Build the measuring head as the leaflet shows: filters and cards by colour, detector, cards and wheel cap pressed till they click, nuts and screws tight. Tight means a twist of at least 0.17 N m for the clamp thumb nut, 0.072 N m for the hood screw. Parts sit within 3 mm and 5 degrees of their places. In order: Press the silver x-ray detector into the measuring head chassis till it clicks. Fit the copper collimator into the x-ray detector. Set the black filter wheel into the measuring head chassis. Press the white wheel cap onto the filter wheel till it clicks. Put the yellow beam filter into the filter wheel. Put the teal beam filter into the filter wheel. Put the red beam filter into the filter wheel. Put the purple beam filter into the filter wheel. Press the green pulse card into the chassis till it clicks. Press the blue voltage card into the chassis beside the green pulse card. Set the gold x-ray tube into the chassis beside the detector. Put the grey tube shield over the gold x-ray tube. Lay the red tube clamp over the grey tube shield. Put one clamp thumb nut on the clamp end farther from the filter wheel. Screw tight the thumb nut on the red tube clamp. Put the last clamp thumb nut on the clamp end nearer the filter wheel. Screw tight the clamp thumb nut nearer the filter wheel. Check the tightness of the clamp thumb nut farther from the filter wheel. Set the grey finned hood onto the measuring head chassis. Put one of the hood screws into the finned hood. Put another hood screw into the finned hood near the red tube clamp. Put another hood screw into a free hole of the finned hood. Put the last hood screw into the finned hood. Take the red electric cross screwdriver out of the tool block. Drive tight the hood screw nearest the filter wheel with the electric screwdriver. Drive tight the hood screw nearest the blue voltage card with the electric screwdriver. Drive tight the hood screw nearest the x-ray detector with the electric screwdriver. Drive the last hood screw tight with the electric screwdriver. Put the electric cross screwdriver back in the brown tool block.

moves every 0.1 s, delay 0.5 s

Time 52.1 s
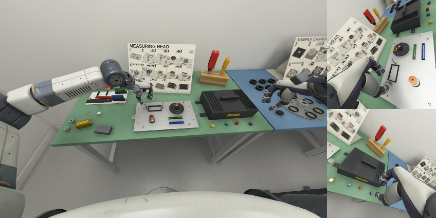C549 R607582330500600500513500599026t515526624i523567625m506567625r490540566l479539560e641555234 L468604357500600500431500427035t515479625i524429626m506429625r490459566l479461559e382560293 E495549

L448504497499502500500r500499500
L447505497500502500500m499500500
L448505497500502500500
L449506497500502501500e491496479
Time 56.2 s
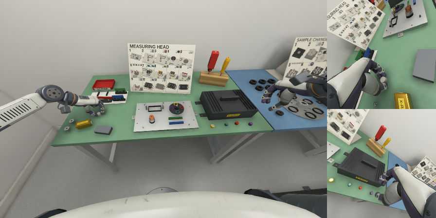C549 R607582330500600500513500599026t515526624i523567625m506567625r490540566l479539560e640555233 L406624353500600500426500433014t515470624i523441625m506440625r490460563l479461557e364565261 E495549

Li500502499r500500499
Lm500503499
Ll500500499
L501499500t500494499i499502499r499499499
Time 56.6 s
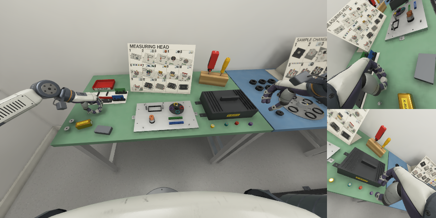C549 R607582330500600500513500599026t515526624i523567625m506567625r490540566l479539560e640555234 L406617353500600500426500433013t515469624i524441626m506440625r490459560l479459554e363563261 E495549

L503493500
L508487501500501500500m500504499
L521487502500503500500r500500499e503495510
L535490502499505500500m500504498
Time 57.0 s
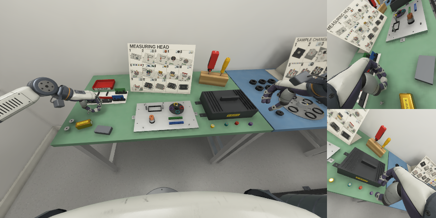C549 R607582330500600500513500599026t515526624i523567625m506567625r490540566l479539560e640555234 L406616353500600500426500433013t515469624i524442625m506440625r490459560l479459554e363563261 E495549

L545493503500506501500
L551494503500507500500l500500499
L552493503500507500500t500493498
L552493503500507500500e515500529
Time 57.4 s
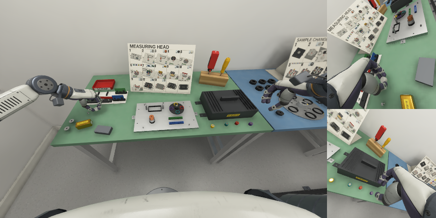C549 R607582330500600500513500599026t515526624i523567625m506567625r490540566l479539560e641554234 L409613353500600500425500434013t515469624i523442625m506440626r490458559l478459553e364562263 E495549

L552493503500507500500e516497529
L551493504500507499500e518498529
L552493503500507499500e522501531
L552494503500507500500e524499531
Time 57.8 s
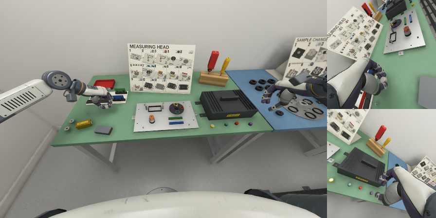C549 R607582330500600500513500599026t515526624i523567625m506567625r490540566l479539560e640555234 L428610354500600500419500441013t515469624i523442625m506440625r490458558l478459553e368563273 E495549

L552494503500507500500e526497531
L551493504500506500500
L551493503501506499500
L551493503501507499500
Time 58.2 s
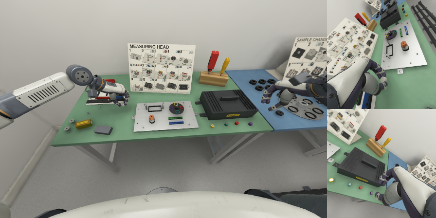C549 R607582330500600500513500599026t515526624i523567625m506567625r490540566l479539560e640554233 L450607356500600500413500450013t515469624i523441625m506440625r490458558l478459552e376562286 E495549

L552493503500507500500
L552493503500507500500e541495527
L552493503500507500500e540493523
L552494503501507500500
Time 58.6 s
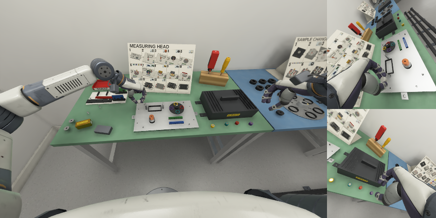C549 R607581330500600500513500599026t515526624i523567625m506567625r490540566l479539560e640555234 L473603357500600500409499459013t515469624i523441625m506440625r490458558l478459552e389560299 E495549

L550499503501507500500
L546505503500506499500
L533518502500504499500
L519527501500502500500
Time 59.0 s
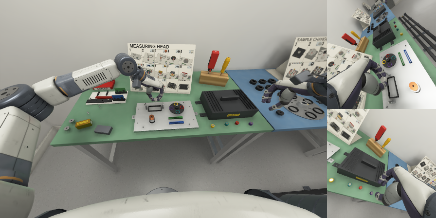C549 R607582330500600500513500599026t515526624i523567625m506567625r490540566l479539560e640555234 L495601359500600499405500469013t515469624i523441625m506440625r490458558l478459552e406559311 E495549

L508527500501501500500e508511501
L503521500
L500512500
hold
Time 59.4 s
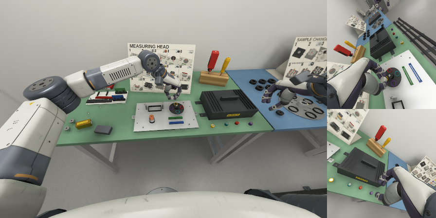C549 R607582330500600500513500599026t515526624i523567625m506567625r490540566l479539560e640555234 L516601360500600500402500478013t515469624i523441625m506440625r490458558l478459552e422561317 E495549

hold
hold
L499504501
L499507501499501500500
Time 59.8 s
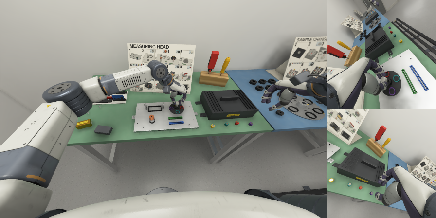C549 R607582330500600500513500599026t515526624i523567625m506567625r490540566l479539560e640555234 L519612360500600500402500479013t515469624i523441625m506440625r490458558l478459552e425565317 E495549

L499508500
L500506500
L500504500
hold
hold
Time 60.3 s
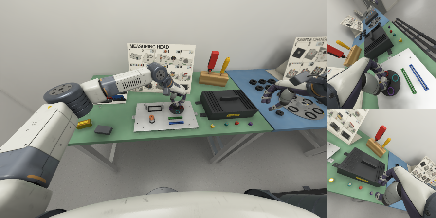C549 R607582330500600500513500599026t515526624i523567625m506567625r490540566l479539560e640555234 L519614360500600500402500480013t515469624i523441625m506440625r490458558l478459552e425566317 E495549

L500504501t500491498i500503500m500505498
L500507500t501483495i499507498m499509496
L500509500t502476491i498511497m499512495r500499499
L500511500500500500500t502476491i498510496m499512495l501499499
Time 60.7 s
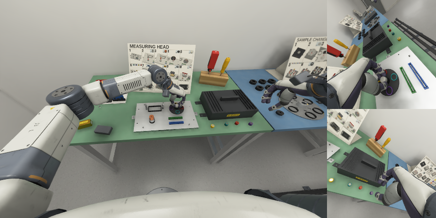C549 R607582330500600500513500599026t515526624i523567625m506567625r490540566l479539560e640555234 L519615360500600500402500480013t515469624i523441625m506440625r490458558l478459552e425567317 E495549

L499510501t502476491r500499498
L499508501l500499499
L499505501
L499501501
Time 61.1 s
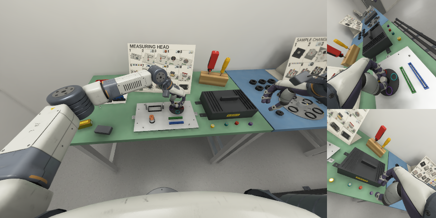C549 R607582330500600500513500599026t515526624i523567625m506567625r490540566l479539560e641555234 L519616361500600500402500480010t515468624i524443625m506441624r490458558l478459552e425568317 E495549

L499498501
L499495501
L499495501
Lt500475490
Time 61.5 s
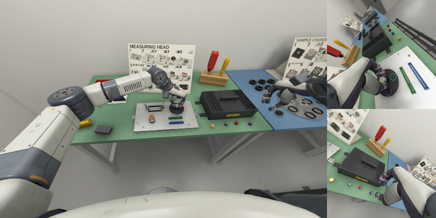C549 R607582330500600500513500599026t515526624i523567625m506567625r490540566l479539560e640555234 L519617361501600500402501480010t516468624i523444625m505442623r490457556l478458551e425569317 E495549

hold
hold
L500498501
L500499501t500482493i499508497m500509496
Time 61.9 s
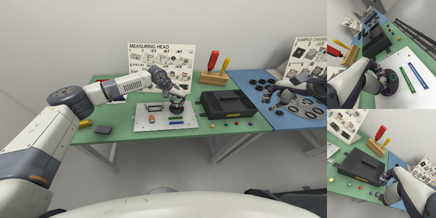C549 R607582330500600500513500599026t515526624i523567625m506567625r490540566l479539560e640555233 L519616360500600500402500480010t516468624i524443625m505441624r490457556l478458551e425568316 E495549

L500499501t500494498i500503499m500503499
Lt500501500i500499500m500499500
Lt500503500i500497500m500497500
Lt499504500i500495500m500495500
Lt499508500i499488500m500490500r500502503l501502502
L500501499t499506500m501492500r500502506l500501503
Li499494500r500500505l501502506
Lr500500503l500501503
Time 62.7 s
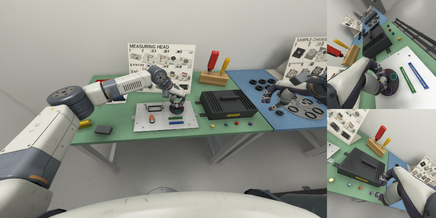C549 R607582330500600500513500599026t515526624i523567625m506567625r490540566l479539560e640555234 L519616360500600500402500480014t516470624i525441625m505440625r490457556l478458551e425568317 E495549

Li500501500r500500502
L500500500r500500502l500500502
Lt500499500r500500502
Lr500500502
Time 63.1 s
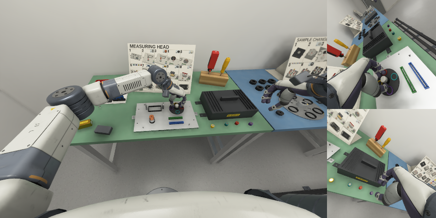C549 R607582330500600500513500599026t515526624i523567625m506567625r490540566l479539560e640555234 L519616360500600500402500480032t515477624i524429625m506430625r490459561l478460554e425568317 E495549

Ll501500502
Lr500501501
Lr500501501
Lr500501501
L500499500
R496503501500503500500 L499492500
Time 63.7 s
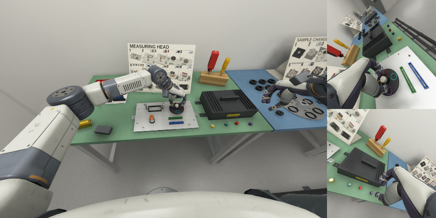C549 R607582330500600500513500599026t515526624i523567625m506567625r490540566l479539560e640555234 L519616360500600500402500480031t515476624i524430625m506430625r490460565l479461559e425568317 E495549

R492506503500506500500 L496483499500499500500t500496500i500505500m500505500e494488500
R488510505500510500500 L485478495500495500500m500509500
R484513506500514500500 L472478490500490500500t500496500i500505500m500504500
R480515507500516500500 L460483486500486500500t500496500i500505500m500504500
R478516508500517500500 L453488484500484500500i500504500m500503500
R478517508500518500500 L450491483499483500500t500496500i500503500e450487476
R477518507500518500500 L450492482499483500500t500499500m500501500
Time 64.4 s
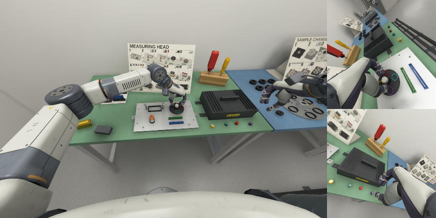C549 R604584331500600500519500598026t515526624i523567625m506567625r490540566l479539560e641554237 L518611360500600500402500478026t515474624i524433625m506433625r490460566l479461559e421564316 E495549

R477518505500518500500 L450491482500483500500t501491498i499505499m500503499r500500499l500500499
R477518503499518500500 L450491483500483500500t500497500i500502500m500501500r500499500l500501500
R476518502499519500500 L450490483499483500500t500492498i499504499m500504499r500499498l500500498
R476518500500519500500 L450491482499483501500t499503501i501497500m500498501r500500501l500500501
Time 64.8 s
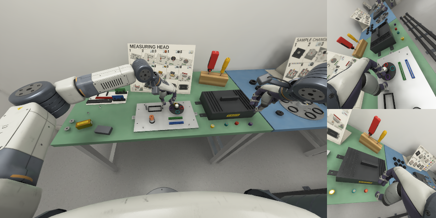C549 R596591334500600500542500591026t515526624i523567625m506567625r490540566l479539560e641554251 L500605354500600500409500458016t515470624i524438625m506439625r490460566l479461559e401559308 E495549

R476517498500518500500 L451491483499483501500e467492461
R475517496500518500500 L450491483500483500500i501497501e469492457
R475517495500518500500e479507540 L451491482500484500500
R474519495499518500500e477497540 L450491482500484501500
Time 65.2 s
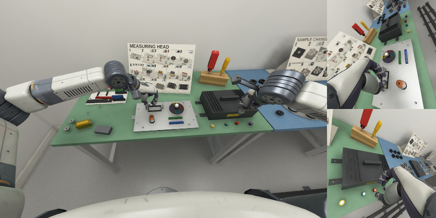C549 R586598335500600500565500576026t515526624i523567625m506567625r490540566l479539560e637555270 L479600346501600500423501436007t516464624i523442625m506441624r490460565l479461559e382556294 E495549

R476518496499517500500e475491537 L450491483499483501500
R480517496500515499500e476490532 L449491483499483500500
R487518496500509500500e484492520 L450491483500483500500
R494518498500504500500e491495511 L451491482500483501500
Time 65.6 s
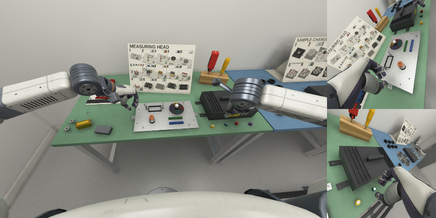C549 R574607334500600501585500553026t515526624i523567625m506567625r490540566l479539560e629559288 L454596337501600501444501417012t515467624i524439626m506439625r490460566l478461560e369554275 E495549

R499511499e497497505 L452491482499483501500
L451491483499483500500
L450491483500483500500
L450491483500483501500
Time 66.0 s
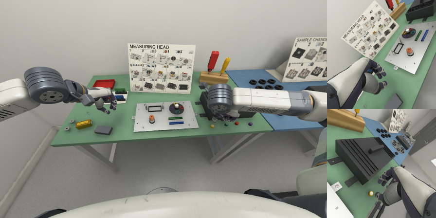C549 R566614332500600500593499536026t515526624i523567625m506567625r490540566l479539560e620555300 L435593331501600500464500407012t515467624i524439626m506439625r490460566l478461560e361553253 E495549

L450491482500483501500
L451491483500483500500
L454492484499484500500
L459493486499486500500e505504477
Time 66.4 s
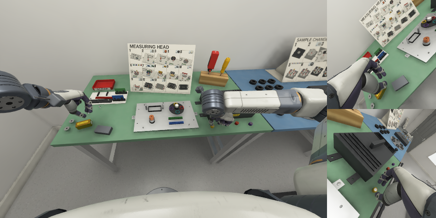C549 R565618332500600500594500534026t515526624i523567625m506567625r490540566l479539560e619554301 L414589323501600500489500401012t515467624i524439626m506439625r490460566l478461560e359553232 E495549

L468495489500489501500e504504483
L477496492500492501500e504503489
R500500501500501500500 L488497496
hold
